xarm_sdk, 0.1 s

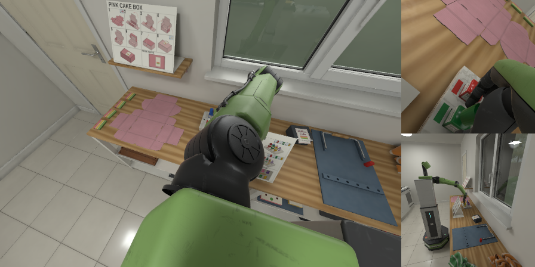R 125 -649 858, -14 -5 -99, 98 9 -15, 21, tips 15 23 125, 15 74 126, 7 44 74, -10 41 66. Base. Head -72 56. Camera 71 -67 1563, 17 -53 -83, -95 -31 0
arm.set_servo_cartesian([124.8, -649.3, 858.4, -171.5, 2.3, 95.6])
arm.set_gripper_position(184)
arm.move_thumb(14.8, 23.0, 124.6)
arm.move_index(15.4, 73.5, 125.7)
arm.move_middle(6.7, 44.0, 74.3)
arm.move_ring(-10.0, 40.7, 65.8)
base.move(0.0, 0.0, 0.0)
head.move(-72.0, 56.0)

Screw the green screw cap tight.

arm.set_servo_cartesian([125.4, -672.8, 858.6, -172.5, 6.5, 94.5])
arm.set_gripper_position(170)
arm.move_thumb(14.2, 22.3, 124.6)
arm.move_index(15.1, 70.2, 125.2)
arm.move_middle(6.6, 44.0, 74.4)
arm.move_ring(-10.0, 40.9, 65.0)
base.move(0.1, 0.0, 0.0)
